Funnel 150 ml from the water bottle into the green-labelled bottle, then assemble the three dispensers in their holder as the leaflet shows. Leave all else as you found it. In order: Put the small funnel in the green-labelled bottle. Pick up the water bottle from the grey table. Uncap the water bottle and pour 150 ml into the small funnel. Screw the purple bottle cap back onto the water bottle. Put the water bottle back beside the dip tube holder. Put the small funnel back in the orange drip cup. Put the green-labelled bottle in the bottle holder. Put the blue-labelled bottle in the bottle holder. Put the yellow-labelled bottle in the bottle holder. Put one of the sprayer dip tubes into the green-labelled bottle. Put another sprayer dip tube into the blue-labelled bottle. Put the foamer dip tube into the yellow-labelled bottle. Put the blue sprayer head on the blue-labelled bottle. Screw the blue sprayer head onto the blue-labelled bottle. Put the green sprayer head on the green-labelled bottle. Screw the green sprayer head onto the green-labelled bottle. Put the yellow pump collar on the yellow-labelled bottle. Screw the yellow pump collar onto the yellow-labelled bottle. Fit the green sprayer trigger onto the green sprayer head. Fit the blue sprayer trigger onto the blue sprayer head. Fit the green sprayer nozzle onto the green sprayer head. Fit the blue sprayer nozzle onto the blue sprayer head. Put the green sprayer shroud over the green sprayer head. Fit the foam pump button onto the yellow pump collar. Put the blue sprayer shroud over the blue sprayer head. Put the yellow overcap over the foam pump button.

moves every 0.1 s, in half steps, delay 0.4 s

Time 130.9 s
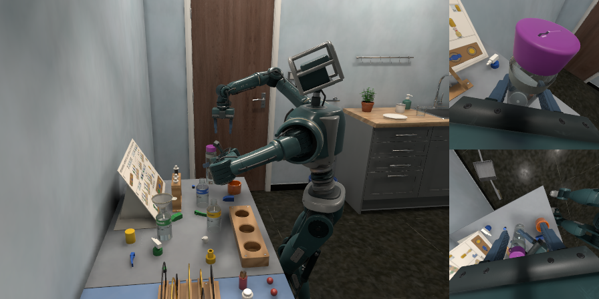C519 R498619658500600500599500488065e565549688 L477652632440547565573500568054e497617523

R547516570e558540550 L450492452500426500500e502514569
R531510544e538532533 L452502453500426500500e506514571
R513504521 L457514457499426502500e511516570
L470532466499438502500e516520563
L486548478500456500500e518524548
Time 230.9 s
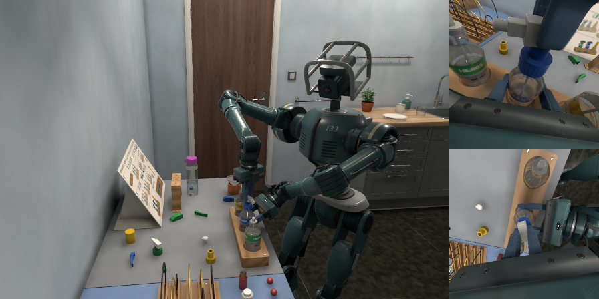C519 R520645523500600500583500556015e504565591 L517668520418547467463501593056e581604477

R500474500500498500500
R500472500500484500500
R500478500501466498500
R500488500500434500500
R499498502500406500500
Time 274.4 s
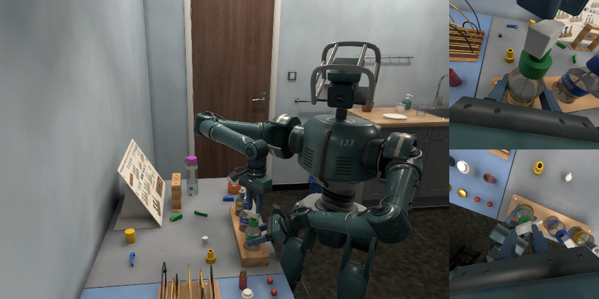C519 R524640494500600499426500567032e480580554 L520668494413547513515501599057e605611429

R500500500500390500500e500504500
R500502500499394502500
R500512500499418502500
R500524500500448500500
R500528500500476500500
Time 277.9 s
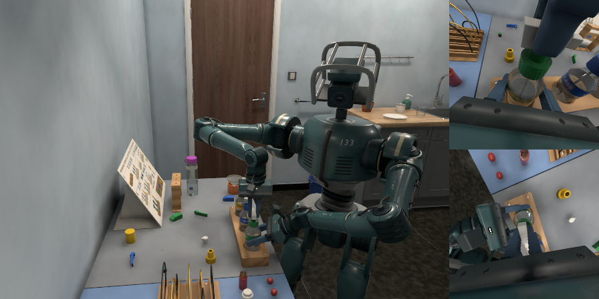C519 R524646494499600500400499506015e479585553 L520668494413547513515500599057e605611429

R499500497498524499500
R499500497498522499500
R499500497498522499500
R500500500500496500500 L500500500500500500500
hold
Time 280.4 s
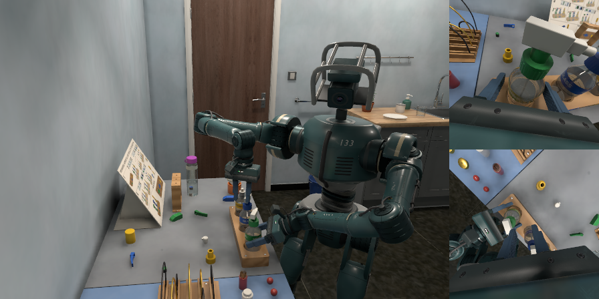C519 R510632499499600500405499533032e479582566 L520668494413547516518500598076e606611429

R426488521e504502519 L536420486
R450492515 L512396482
R476496508 L489384481e513382499
L472380484e507374512
L465380491500500500500e507378522
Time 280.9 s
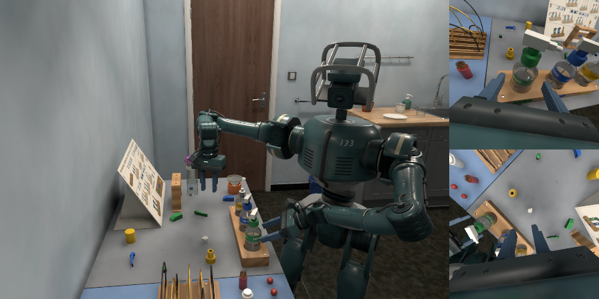C519 R483628508500600500405500533032e480584581 L532659491413547516518500598076e615604423

R501500498 L472382498e513382530
L486386510
L501398520
L513418523
L515446517
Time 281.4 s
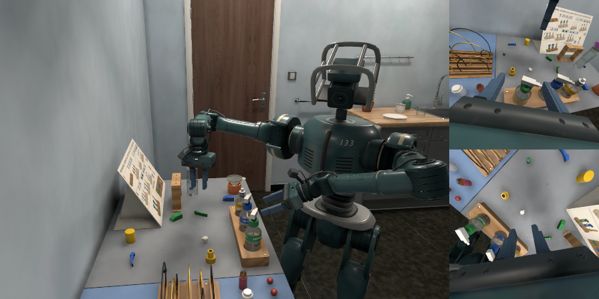C519 R476627510500600500405500533032e480584583 L530629487413547516518500598076e619574423

L509476508
hold
hold
hold
hold
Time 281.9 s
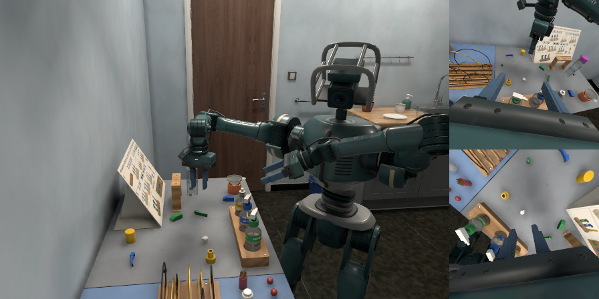C519 R476627510500600500405500533032e480584583 L530605492413547516518500598076e626552431

B500500498
B499500492
B498499482
B497498472
L499500502 B496497464
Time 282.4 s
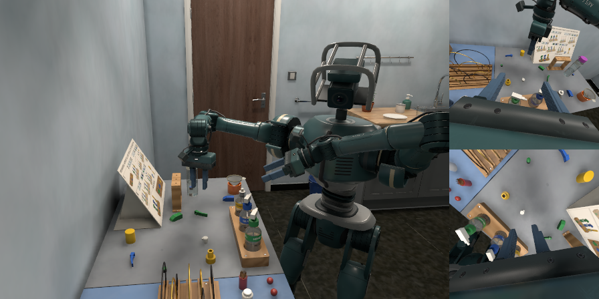C519 R476627509500600500405500533032e480584583 L531605492413547516518500598076e626551432

B495497456
B494497447
B493497440
B493497434
B492496429
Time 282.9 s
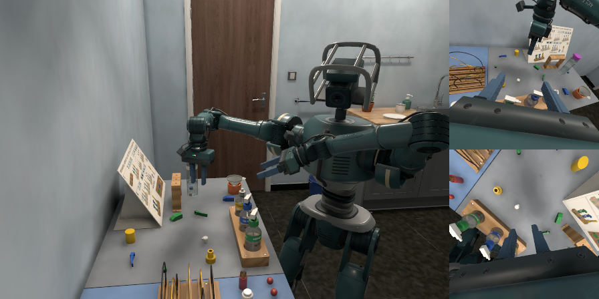C519 R474627521500600500408500540032e484584594 L528605499415547523526500597076e618551432

B492496424
B491495421
B491495418
B491495417
B491496417
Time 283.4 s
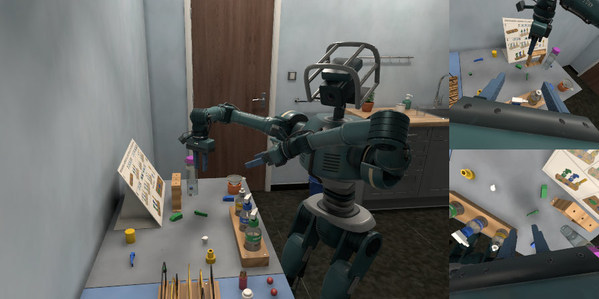C519 R475627555500600500420500560032e501584624 L522605522422547541547500588076e594551436

B490496419
B491496421
B492496424
B492496429
B492496434
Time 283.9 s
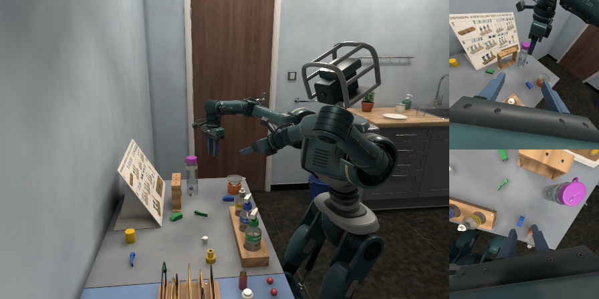C519 R487627600500600500441500581032e533584658 L522605554438547563571500570076e566551450

B493496440
B494497447
B495498455
B496498463
B497498472
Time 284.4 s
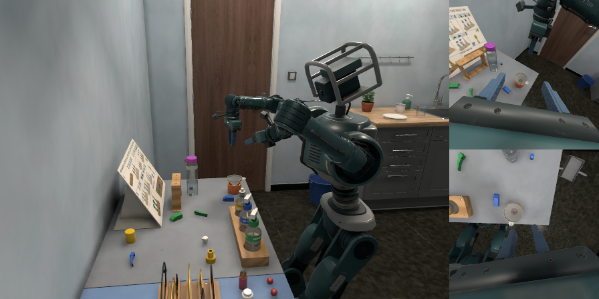C519 R510627635500600500465500594032e570584678 L531605582458547577588500548076e545551470

B498499482
B499500491
hold
hold
hold
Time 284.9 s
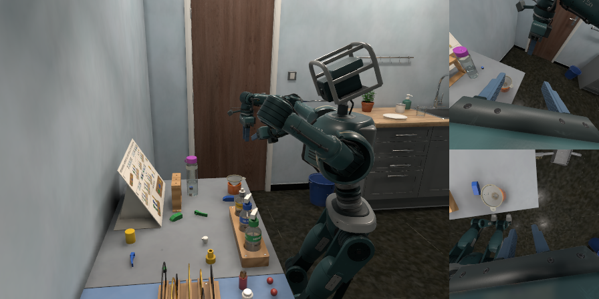C519 R527627652500600500481500598032e593584685 L540605596470547583594500534076e535551484

hold
L474516473496496492480
L447534446491492484500
L427548425488490478500
L426554417484486473500e539474449
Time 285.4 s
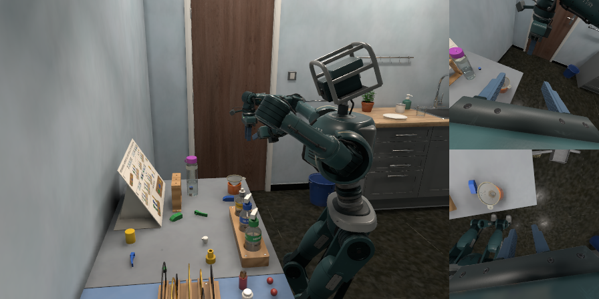C519 R529627654500600500482500598032e595584686 L541605597472547583595500532076e534551485

L438548423484484473500
L454538436485486476500
L459538442486488478500
L460526452488486485500e533456522
L469520460491486489500e492524466
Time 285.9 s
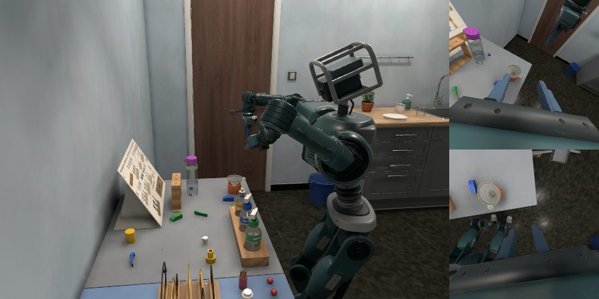C519 R529627653500600500482500598032e595584686 L527614583474558577591488540056e539551473

L482522462492490487500e474556442
L484522463492492487500e478552450
L485518468492492490500e485544461
L486518471492492490500e489540466
L481522463491490489500e490544465
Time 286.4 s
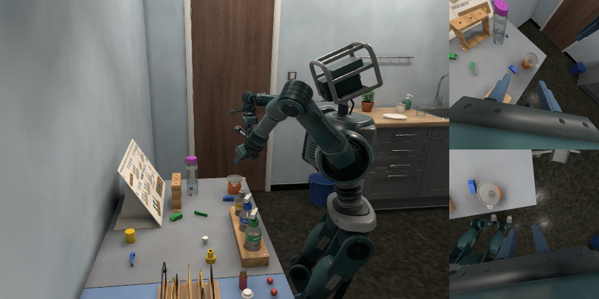C519 R529627654500600500482500598032e595584686 L516623569476570567583478552056e547542472

L470538432484482480500e491564448
L462554402479474474500e496584437
L458560386476470472500e504582440
L459562381473468472500e508562455
L460560382472466474500e509552465
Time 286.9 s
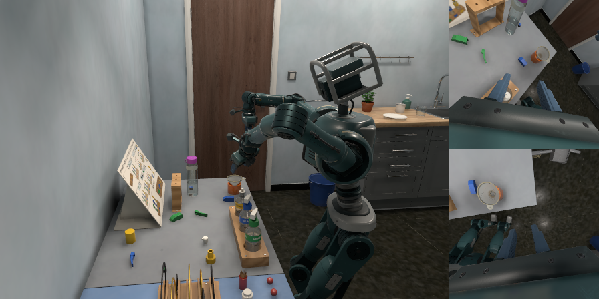C519 R529627654500600500482500598032e595584686 L512628559479578560575474560056e543554461

L463560382472466477500
L463558382473466480500e509534479
L460556382472468481500e503530488
L459556384472468484500e501528491
L458556386473470487500e495532497
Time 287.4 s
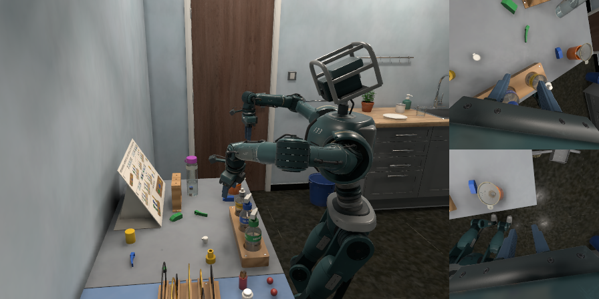C519 R529627654500600500482500598032e595584686 L502643530488592536549474583056e544573447

L459556396475472491500e491526503
L465556412478476493500
L475558443485486497500
L486556471
L493536488
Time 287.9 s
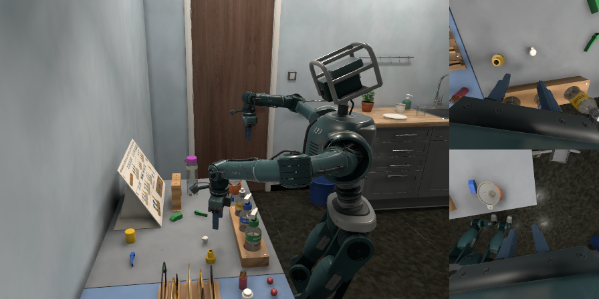C519 R529627654500600500482500598032e595584686 L491658499497599511518490598056e545582443

hold
L499500502
L499500502500498500500
hold
L500500500
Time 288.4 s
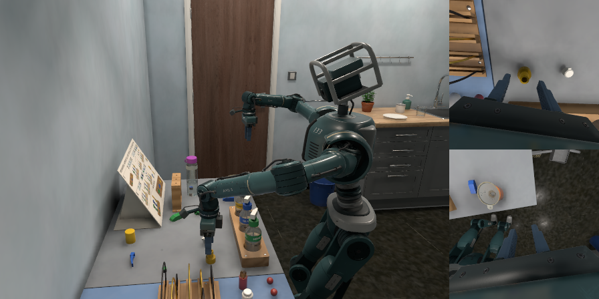C519 R529627654500600500482500598032e595584686 L486672485500600500507500600056e542588445

L503500499
L507504500
L511506502500502500500
L508508503
L502510501
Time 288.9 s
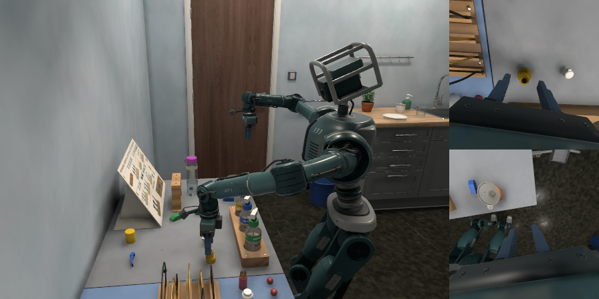C519 R529627654500600500482500598032e595584686 L485672485500600500506500600056e542588445

L500516500
L500524500500500500491
L500536500
L500544500
L500540500
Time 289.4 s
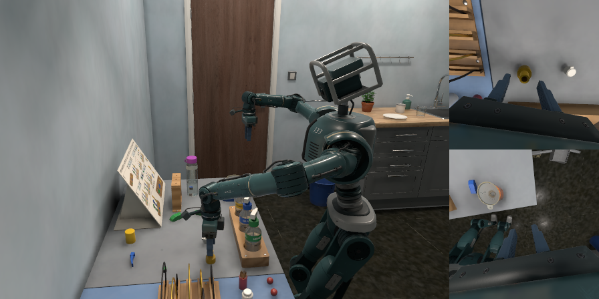C519 R529627654500600500482500598032e595584686 L487674486500600500507500600056e542588445

L500528500
L500514500
hold
hold
L500498500500500500460
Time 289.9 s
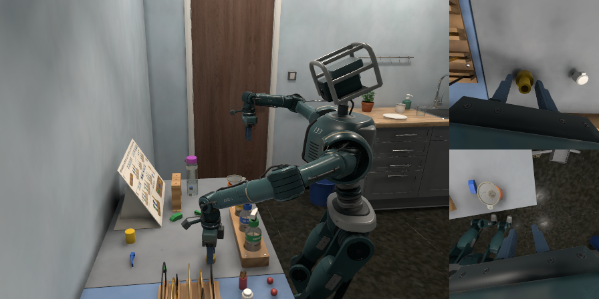C519 R529627654500600500482500598032e595584686 L487683486500600500507500600047e540592446

L500500500500500500460
L500500500500500500460
L500500500500500500465
L500498500
L500490500
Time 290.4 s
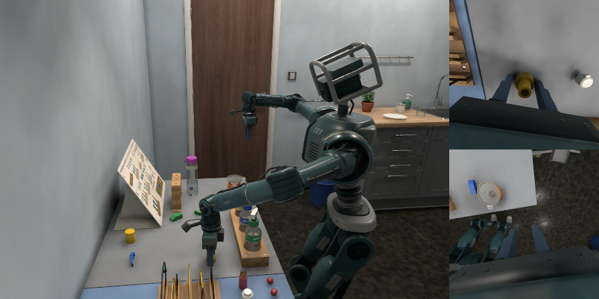C519 R529627654500600500482500598032e595584686 L487685486500600500507500600043e540593447

L500480500
L500468500
L500462500
L500472500
hold
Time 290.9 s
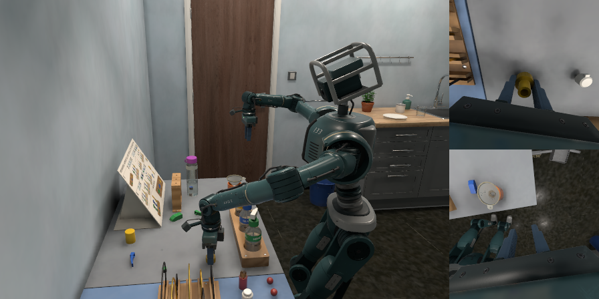C519 R529627654500600500482500598032e595584686 L487684486500600500507500600033e540593447

hold
hold
R496514459493516503540 L508480532500496500500
R494530415485532504540 L513456564500492500500
R493540387477546506540 L515440587500490500500e480466527
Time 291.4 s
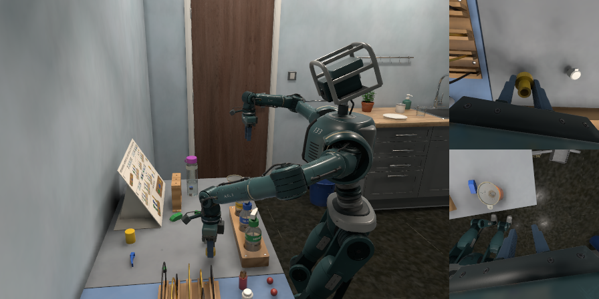C519 R529627654500600500482500598032e595584686 L487677486500600500507500600033e542590445

R491542379471556504537 L517434593500486500500e473464537
R493540380465562503500 L521428595500482500500e473464540
R493538385462562499500 L523424592501482498500e478460541
R493534395462562496500 L527422590501480498500
R493530402459562492500 L533422587500478500500
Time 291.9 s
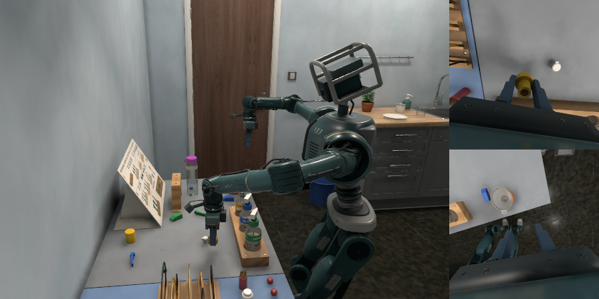C519 R528632639496600491503509600050e592585685 L489669497500600500502500600033e539587448

R495528410459560490500 L546426583500476500500
R496526416457558486500e489518498 L557430581501476498500
R498526420456556483500 L566440582501476498500
R499528425456554480500 L569454584501476498500e492458552
R499530430452552478500 L564478584501476498500e489468560
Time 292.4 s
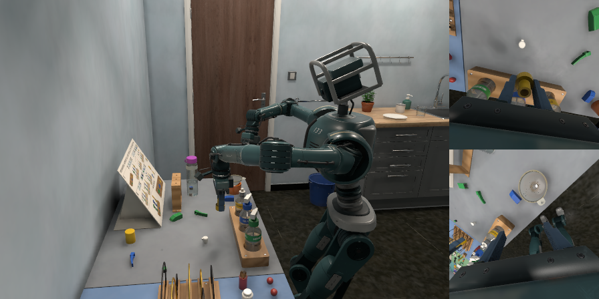C519 R526642610485593465555537575078e586590683 L496649521500600500484500599033e534576459

R498528431452550475500 L554498577500480500500
R498528431452548471500 L534524554500486500500
R498532431449544468500e481542485 L516544527503490499500
R493532431448540466500 L504536508
R490530431451536465500e485576476
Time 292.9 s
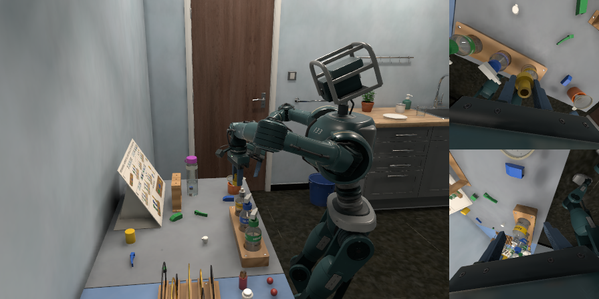C519 R525649589475577441587544520078e582597681 L513636543500600500462500593033e531565472

R487530436459528471500e492596468
R485528447470520480500e502598465
R487518470485510490500e507566476
Re506526492
R499500502500502500500
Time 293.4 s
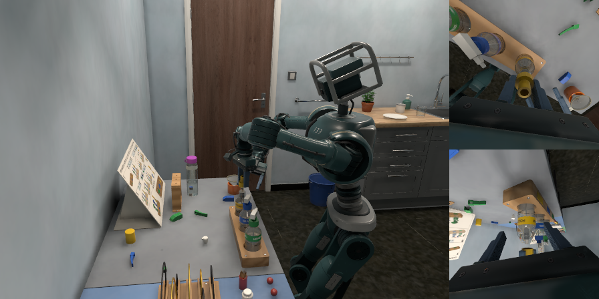C519 R524657570468555423594513470078e577611676 L518642551500600501455500589033e528566479

R500500500
hold
L499500502
R502502497 L499504502
R502504489e501516491 L496508502
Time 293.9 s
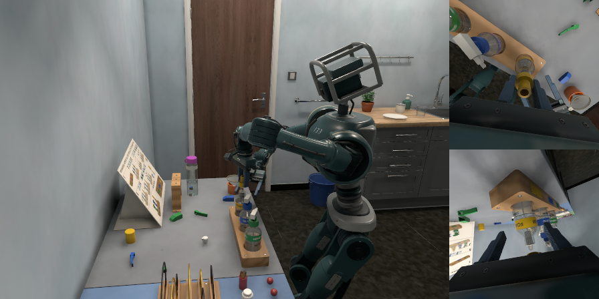C519 R522661563465547419592500460078e578625672 L518642551500600501455500590033e528567479

R494512472499498502500e495536475 L497512501
R484522458e488550461 L500516500
R479528452500500500500e487560451 L500522500
R479528452500502500492e493562445 L500524500
R482522462e500554452 L500522500
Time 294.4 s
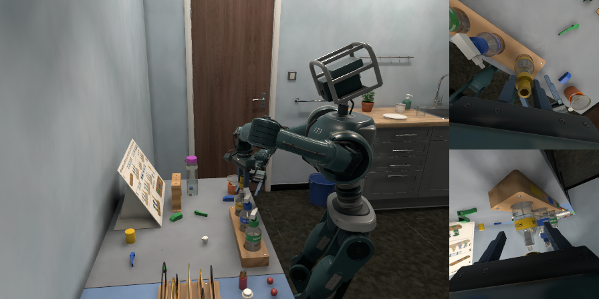C519 R522661562465547419592500460078e578626671 L518643551500600501455499590033e528567479

R487516472e504542462 L502518501
R493510486e507528476 L502516501
R496506492500500500477e506518484 L500514500
Re503510492 L500512500
L500510500
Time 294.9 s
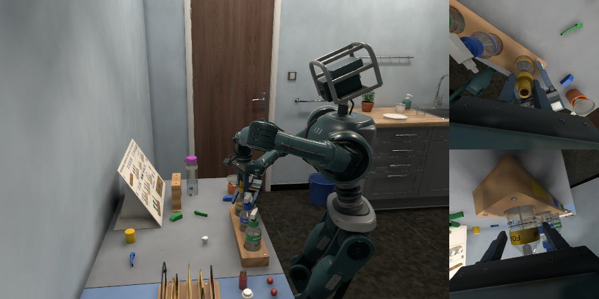C519 R517668550465546419592500460070e576641659 L517648551500600501455499590033e526569480

R500500500 L500508500
hold
L500508500500500500500
hold
L500508500500502500500
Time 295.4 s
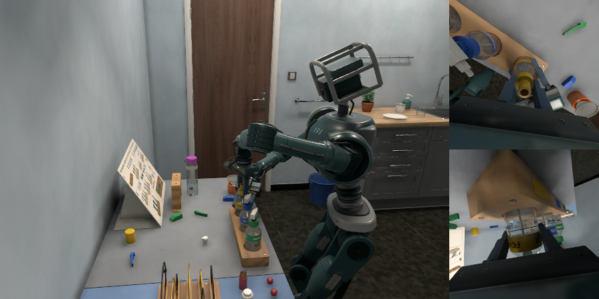C519 R516669548465546419592500461056e577645655 L517651551500600500455500590033e526571481

L500504500500514500500
L500502500500528500500
L500502500500550500500e498504499
L500502500500570500500
L500502500500590500500
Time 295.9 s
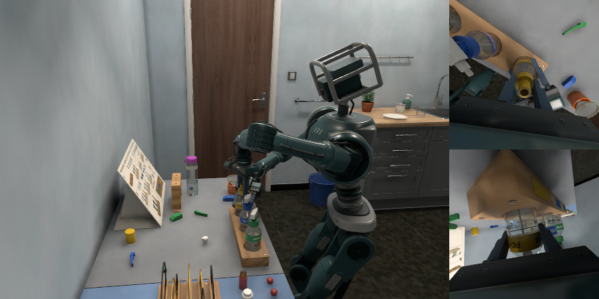C519 R516669548465546419592500460056e577645655 L518651551500600500456500590033e526571481

L500502500500604500500e498512496
L499502502502610501500
L499502502502612501500
L499502502500612500500e497512498
L501502503500612500500
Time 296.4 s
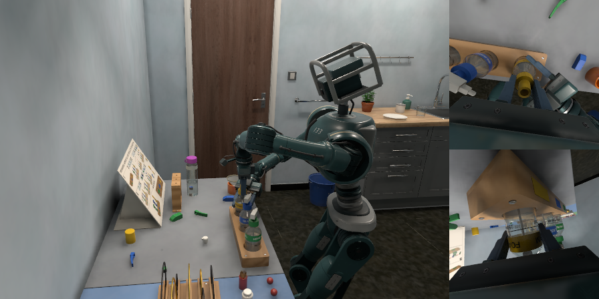C519 R516669548465546419592500460056e577645655 L518651551500600500506500600033e525573480

L501502503502612501500
L501502503503612499500e498512499
L501502503501612498500
L502502504500612500500
L503502502503612499500e499512494
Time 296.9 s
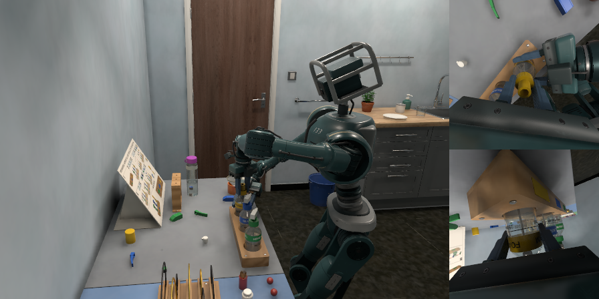C519 R516669548465546418592500460056e577645655 L517651551500600499588501548033e525576479

L503502502503614499500
L503502502501612498500
L503502502501612498500e498512499
L503502502501612498500
L504502501501612498500e499506497
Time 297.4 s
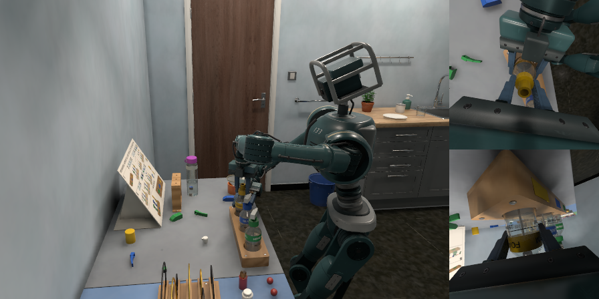C519 R516669548465546419592500460056e577645655 L517651551499600500587500450033e524579478

L504502501501612498500
L504502501500612500500
L504502501500612500500e499508502
L503502499499612497500
L503502499498612499500
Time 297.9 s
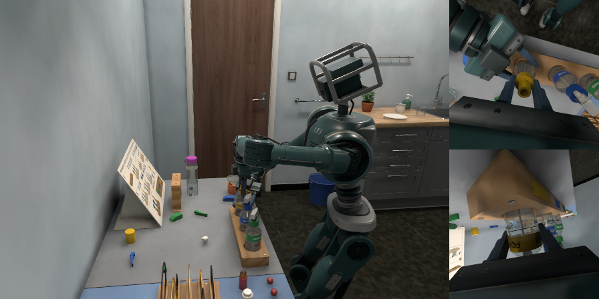C519 R517669548465546419592501461056e577645655 L517652551499600500503500400033e524581478

L503502499500604500500e499508502
L503502499500568500500
L503502499499526497511
hold
L501502498500500500500
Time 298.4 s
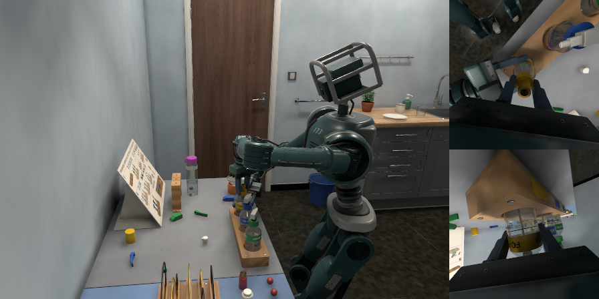C519 R517669548465546419592500461056e577645655 L517652551499600500416500445033e524584477

hold
L500498500500492500500
L500498500500456500500
L499500502500418500500e501492503
L500500500498398499500
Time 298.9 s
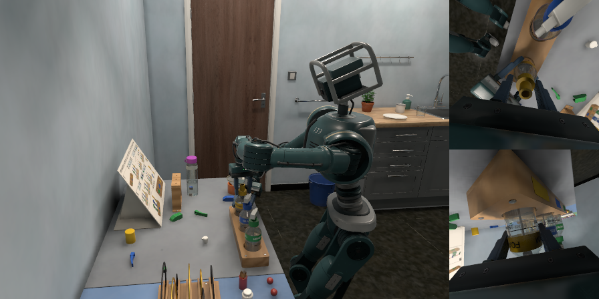C519 R516669548465546419592500461056e577645655 L518652551500600500404500473044e524584477

L500500500498394499500
L500500500500392500500e501492503
L500500500500394500500
L500500500500394500500e501492503
L500500500500394500500
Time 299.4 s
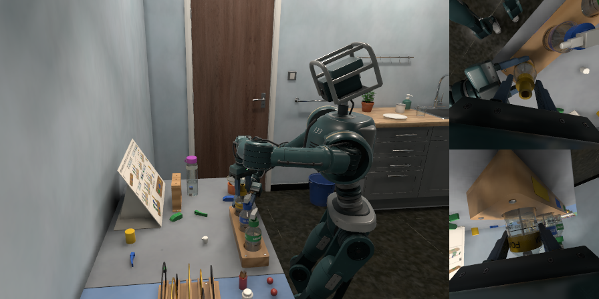C519 R516669548465546419592500460056e577645655 L517652551500600500429500430044e524583478

L500500500500394500500e502490501
L500500500501394498500
L500500500501394498500e502490501
L500500500500392500500
L500500500498392499500
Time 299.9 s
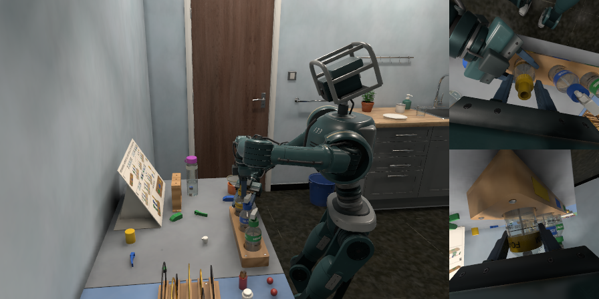C519 R516669548465547419592500460056e577645655 L517652551500600500519500402044e524582478

L500500500498394499500e501488506
L500500500498394499500
L500500500500394500500
L500500500500394500500e502488501
L500500500500394500500
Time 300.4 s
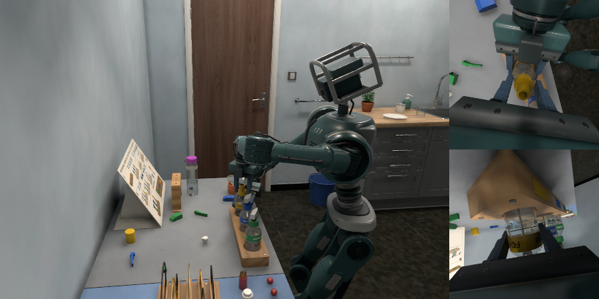C519 R516669548465546419592500460056e577645655 L517652551500600500592500462044e524580478

L500500500500394500500
L500500500501394498500e503486502
L500500500501394498500
L500500500500394500500
L500500500500394500500e503486507
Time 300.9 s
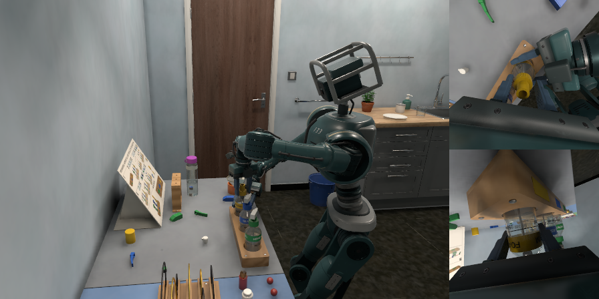C519 R516669548465547419592500460056e577645655 L517652551500600500583500555044e525576479

L500500500498394499500
L500500500499392497500
L500498500500392500500e504484505
L500500500500394500500
L500500500500402500500
